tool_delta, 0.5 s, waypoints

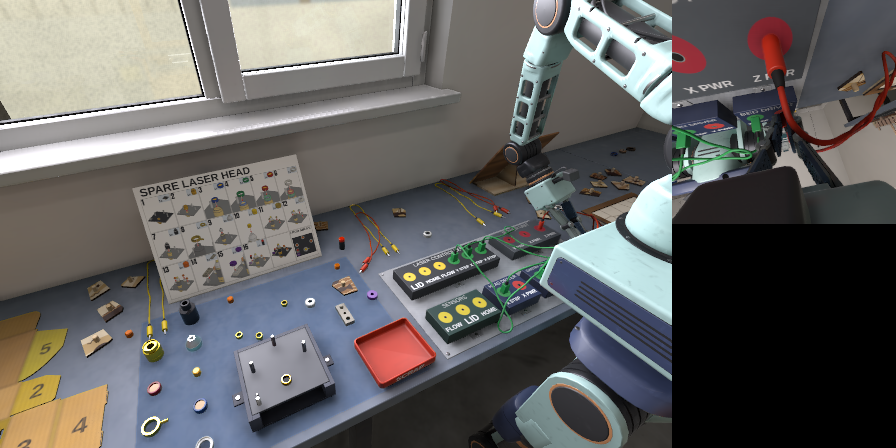R 595 533 649, 44 64 -63, 83 -1 56, 9. Base. Camera 587, -2 57 82, 100 4 0

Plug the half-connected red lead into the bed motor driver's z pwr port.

R514499512500502500491 B500500500
